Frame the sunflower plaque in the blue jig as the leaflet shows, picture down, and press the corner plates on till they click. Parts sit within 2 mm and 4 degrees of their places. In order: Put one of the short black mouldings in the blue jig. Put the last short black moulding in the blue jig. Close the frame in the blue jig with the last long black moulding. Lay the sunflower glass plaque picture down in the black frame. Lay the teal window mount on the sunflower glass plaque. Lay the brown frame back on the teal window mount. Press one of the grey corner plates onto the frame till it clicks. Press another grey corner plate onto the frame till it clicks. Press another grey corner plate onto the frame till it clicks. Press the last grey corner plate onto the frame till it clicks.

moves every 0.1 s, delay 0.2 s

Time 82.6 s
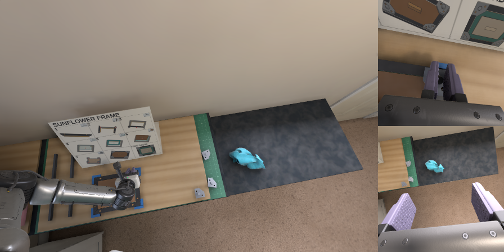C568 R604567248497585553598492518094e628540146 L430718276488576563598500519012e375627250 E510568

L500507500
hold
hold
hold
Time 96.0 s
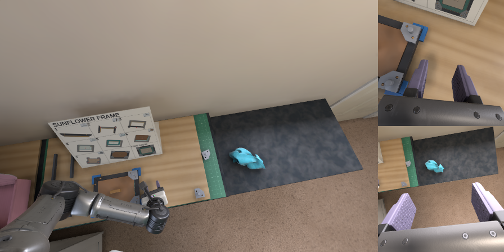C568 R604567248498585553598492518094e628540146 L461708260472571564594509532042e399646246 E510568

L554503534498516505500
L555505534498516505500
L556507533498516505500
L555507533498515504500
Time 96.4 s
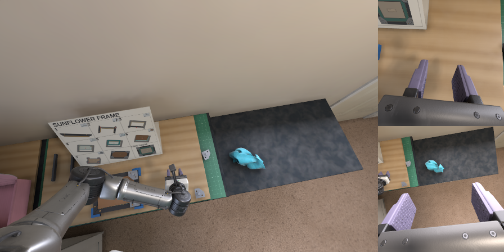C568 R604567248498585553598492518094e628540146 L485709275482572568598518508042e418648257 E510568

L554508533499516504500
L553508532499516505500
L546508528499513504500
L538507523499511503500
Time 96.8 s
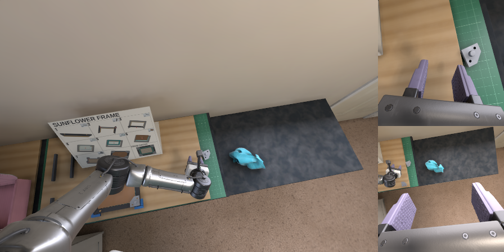C568 R604567248498585553598492518094e628540146 L509713290493572569595525484042e439646265 E510568

L525506515499508502500
L515504509500505501500
L506502503
hold
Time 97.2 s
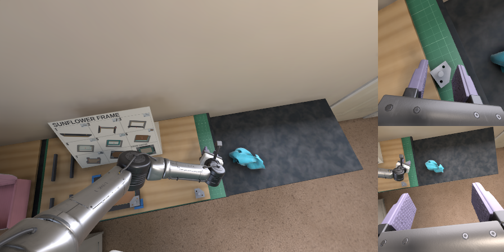C568 R604567248498585553598492518094e628540146 L526716300500573569590530468042e455642267 E510568

hold
hold
L496510501498499498487
L492519502497499496500
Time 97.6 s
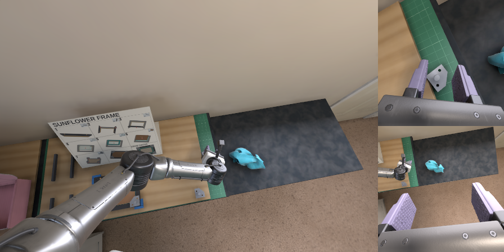C568 R604567248497585553598492518094e628540146 L528716301501573569589530466042e456642267 E510568

L491520502
L495516502
L498512501
L498508500
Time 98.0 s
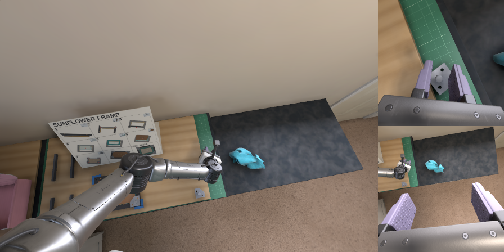C568 R604567248497585553598492518094e628540146 L525723302503574567590526466029e456643265 E510568

hold
hold
L500500500500500500477
hold
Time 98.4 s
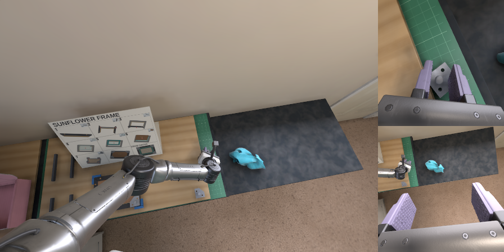C568 R604567248497585553598492518094e628540146 L525726302503574567590526466029e457644264 E510568

hold
hold
hold
hold
hold
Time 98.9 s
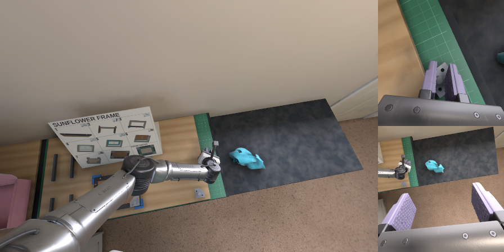C568 R604567248497585553598492518094e628540146 L524726302503574567590526466014e457644264 E510568

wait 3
L500491500
L499482500
L495479500e484494514
L490480498500500499500
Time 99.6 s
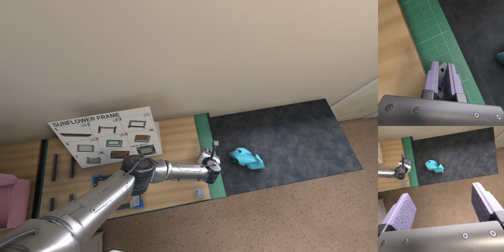C568 R604567248497585553598492518094e628540146 L524725302503574567590526466012e456644264 E510568

L480483495500501499500
L469487492500502498500
L458491490500502498500
L449493488499503497500
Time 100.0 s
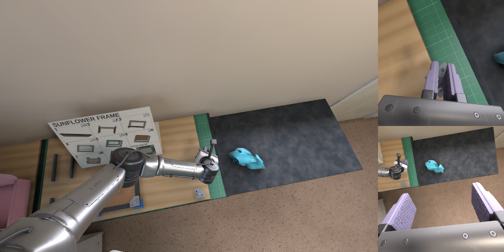C568 R604567248497585553598492518094e628540146 L520716301505574567591525466012e446642270 E510568

L443495486499503497500
L440495486499503497500
L439495485499503497500
L439496485499504497500
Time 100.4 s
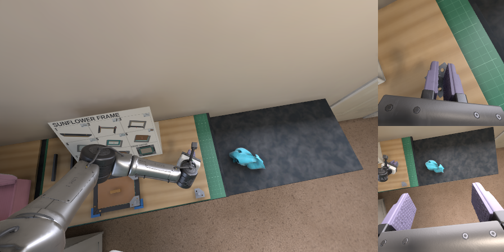C568 R604567248497585553598492518094e628540146 L498712295510575566590521462012e422639272 E510568

L439497484499504497500e443478490
L439497484499503497500e446475487
L439497485499503497500e448473483
L439499484499503497500e451472481
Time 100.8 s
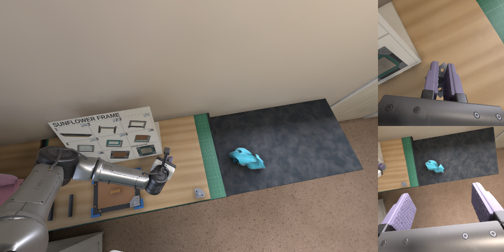C568 R604567248497585553598492518094e628540146 L472710289517575564589516457012e396631268 E510568

L439499485499503497500
L439499485498504497500
L439500484498504497500
L439501485499503497500
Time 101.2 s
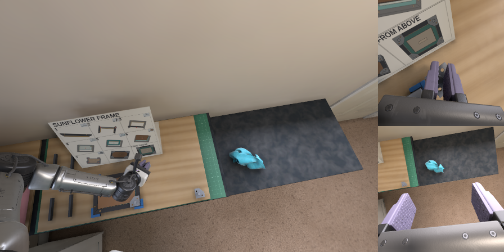C568 R604567248497585553598492518094e628540146 L445709282524575562587511452012e374619260 E510568

L440501485498503497500
L439502485498503497500
L441502485498503497500e483477483
L446503486498503498500e488482488
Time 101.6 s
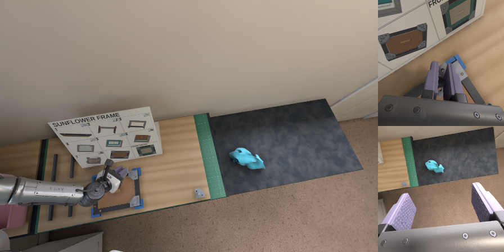C568 R604567248497585553598492518094e628540146 L418709275531576558585506448012e359606249 E510568

L455504489499503498500
L465507490499502499500
L477511494499501499500
L487515497
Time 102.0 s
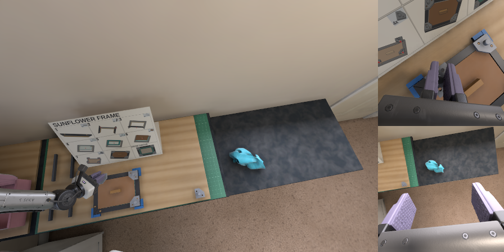C568 R604567248497585553598492518094e628540146 L395711269536576554582501443012e353598242 E510568

L494514499
L498511500
L500506500
hold
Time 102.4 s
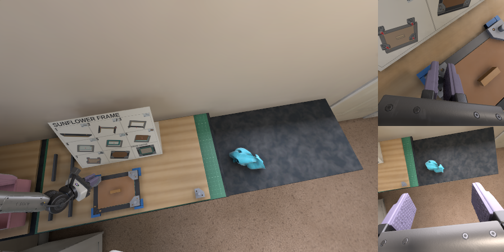C568 R604567248497585553598492518094e628540146 L388716267537576553582500443012e354601242 E510568

hold
hold
L500502500500501500500
L500504500500502500500
L500506500
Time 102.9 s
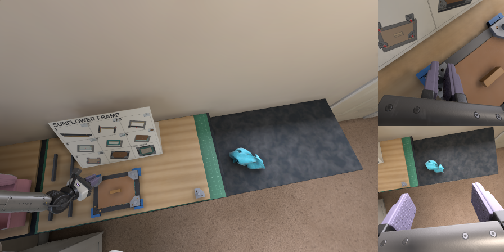C568 R604567248497585553598492518094e628540146 L387718267537576553582500443012e355602242 E510568

L500506500
L500504500
hold
hold
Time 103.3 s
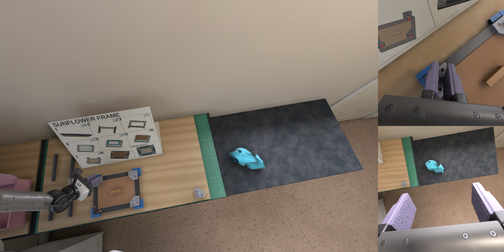C568 R604567248497585553598492518094e628540146 L387720267538576553581500441012e356604243 E510568

L500503500
L500506500
L501508499
L501510499
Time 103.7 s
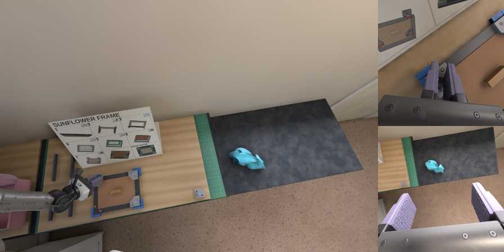C568 R604567248497585553598492518094e628540146 L387721267538576553581500441012e356605243 E510568

L501512499
L501512500
hold
hold
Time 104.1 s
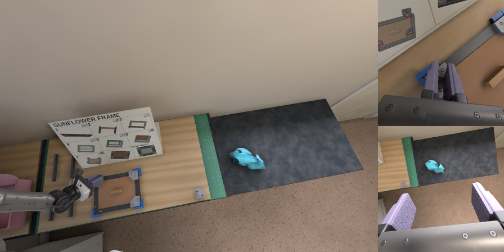C568 R604567248497585553598492518094e628540145 L387721267539575553581500441013e357606243 E510568

L501506500
L501502500499500501516
L501500500
L501499500
L500499500
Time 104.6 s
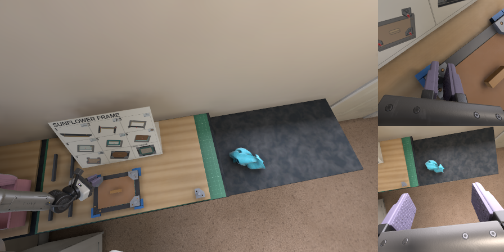C568 R604567248497585553598492518094e628540146 L387721267538576553581500441012e356606243 E510568

hold
hold
hold
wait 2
L500490500
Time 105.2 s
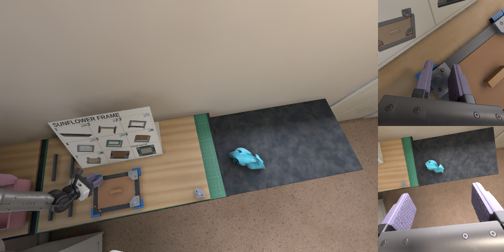C568 R604567248497585553598492518094e628540146 L387721267538576553581500441028e356605243 E510568

L502480500500500500514
L506477499
L516479498500499500500
L532483496500497500500
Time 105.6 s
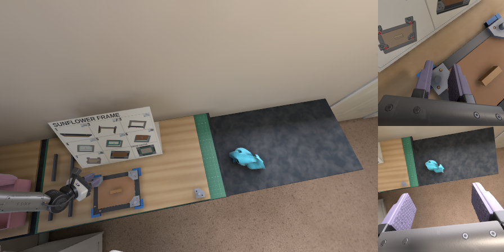C568 R604567248497585553598492518094e628540146 L388715267538576553581500442029e354601242 E510568

L545488495500495500500e503504505
L556494494500495500500e510516510
L562497494500495500500e515525512
L563499493499494500500e519530513
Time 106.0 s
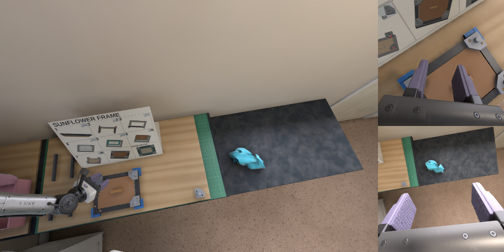C568 R604567248497585553598492518094e628540146 L403709265535576555584500446042e353598242 E510568

L563499493499494500500e523534513
L562500493499494501500e528538512
L563501493499494501500e533541511
L562502493500494500500e538541510
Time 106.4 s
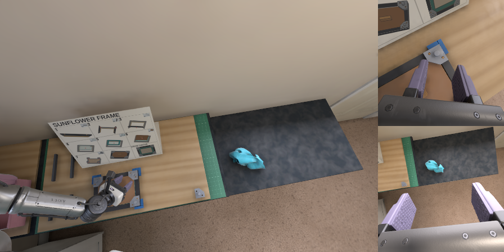C568 R604567248498585553598492518094e628540146 L427708263530577556588500452042e361611247 E510568

L562503493500494500500
L563504493499494500500
L563504493499494500500
L563504492499494500500
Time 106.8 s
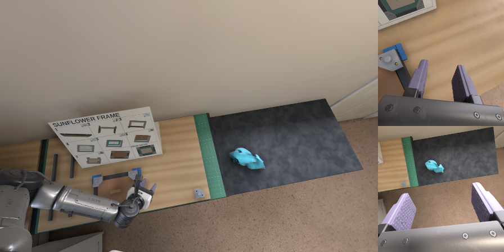C568 R604567248498585553598492518094e628540146 L458709259524578559592501462042e377629251 E510568

L562505493500494500500e557532498
L562506493500494500500
L561507493499494500500
L556507493499495500500
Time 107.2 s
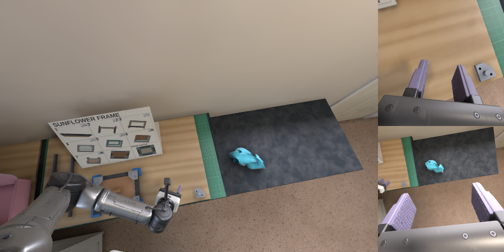C568 R604567248498585553598492518094e628540146 L486711256518578560596500470042e401645251 E510568

L550507494499496500500
L536505496500497500500
L522503498500498500500
L508501499
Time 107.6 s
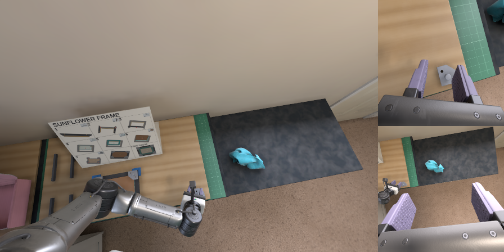C568 R604567248498585553598492518094e628540146 L509714253513579560597500478042e425654246 E510568

hold
hold
hold
L500510500500500499487
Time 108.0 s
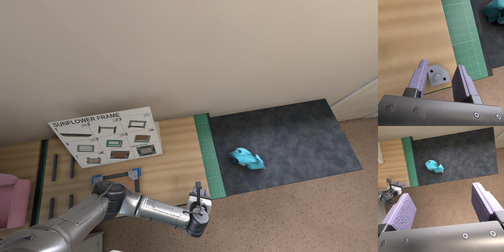C568 R604567248497585553598492518094e628540146 L513715253513579560598501479042e431655245 E510568

L500519500
L500520499
L500516499
L499512500
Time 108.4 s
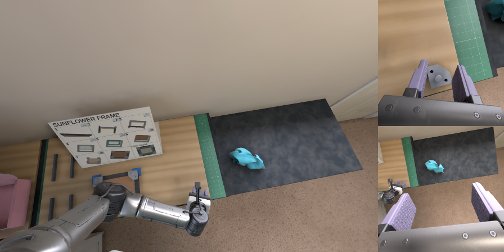C568 R604567248497585553598492518094e628540146 L513720253513579560598500479039e432655244 E510568

L499508500
L500504500
hold
hold
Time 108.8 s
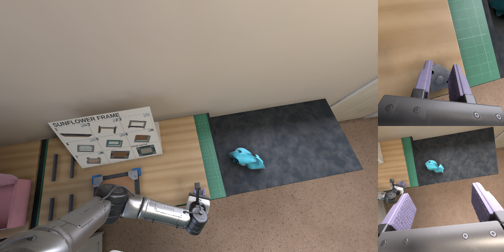C568 R604567248497585553598492518094e628540146 L513725253513579560598500479029e433656242 E510568

L500500500500500500477
hold
hold
hold
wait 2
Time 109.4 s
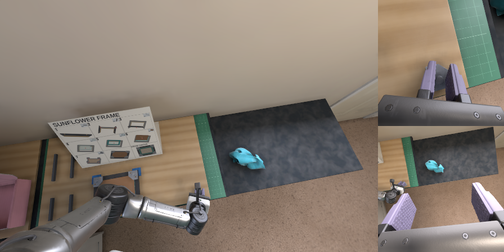C568 R604567248497585553598492518094e628540146 L513725253513579560598500479015e434656242 E510568

hold
hold
L500491500
L499481500
L494478500e489497509
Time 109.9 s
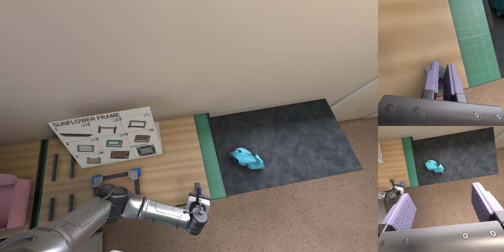C568 R604567248497585553598492518094e628540146 L513724253513579560598500479012e434656242 E510568

L487480499
L474483497
L462487494
L449490493
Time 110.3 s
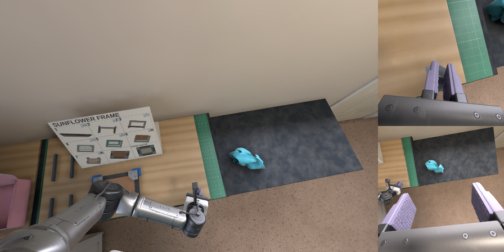C568 R604567248497585553598492518094e628540146 L509715252513579560598499479012e429655245 E510568

L441493492
L437495491
L437495491
L437496491500499500500e449474497
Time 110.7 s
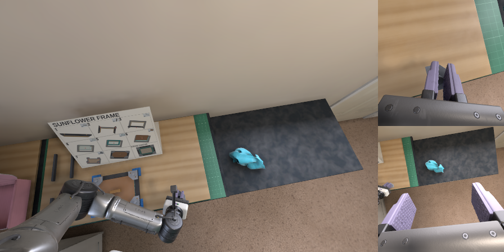C568 R604567248497585553598492518094e628540146 L486711249513579560598500479012e409650245 E510568

L437497491e451471497
L437498491e453469494
L437499491e456467492
L437500491e459465491
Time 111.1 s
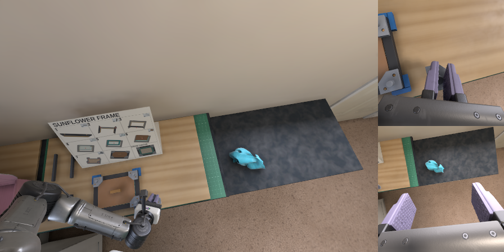C568 R604567248497585553598492518094e628540146 L458709245513579560598499480012e386639244 E510568

L437500491e463465491
L437501491e468465491
L437502491500499501500e472466491
L438503491
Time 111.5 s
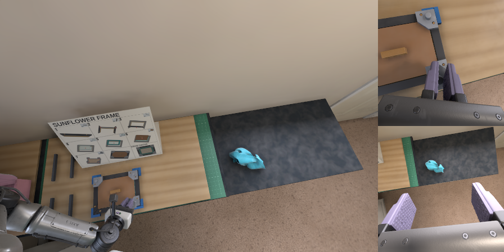C568 R604567248497585553598492518094e628540146 L430709241513579560598499480012e367624240 E510568

L440504492
L447506493
L456508494
L470512495
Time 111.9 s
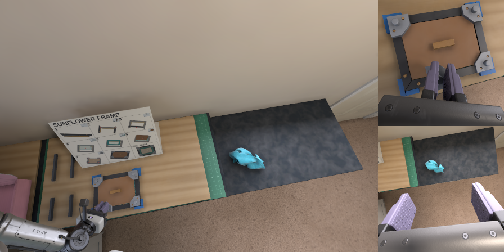C568 R604567248497585553598492518094e628540146 L404710237512579560598500480012e357610236 E510568

L482515497
L493515499
L498512500500499500500
L500506500
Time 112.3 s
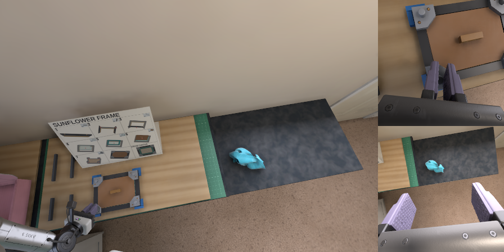C568 R604567248497585553598492518094e628540146 L392716236512579560598500480012e355608234 E510568

hold
hold
L500502500500501500500
L500503500
L500505500
